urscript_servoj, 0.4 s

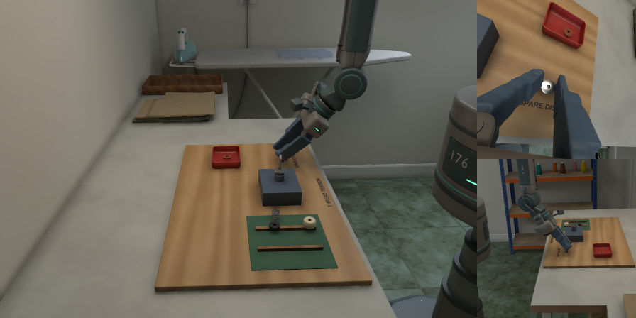R joints 30 49 128 0 -37 163, 505 -275 46, 55 -32 -77, -28 -94 19, 23. Torso joints 253. Camera 874 569 472, -26 -86 -45, -96 29 -1
servoj([0.5263, 0.8632, 2.2412, -0.0018, -0.6540, 2.8369])
rq_move(189)
set_torso([0.253])

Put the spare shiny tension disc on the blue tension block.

servoj([0.4426, 0.7226, 2.2982, -0.0073, -0.5684, 2.8382])
rq_move(200)
